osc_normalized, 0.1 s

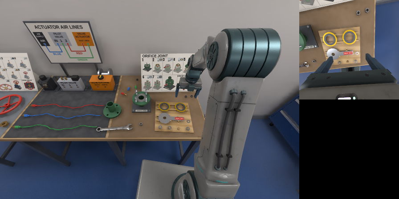R 541 18 195, -1 1 -100, 8 -100 -1, 104. Base. Camera 1 162 741, 65 10 -75, 14 -99 0

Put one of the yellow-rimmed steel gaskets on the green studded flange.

[0.064, -0.002, -0.135, 0.002, -0.001, 0.016, -0.88, 0.000, 0.000, 0.000]
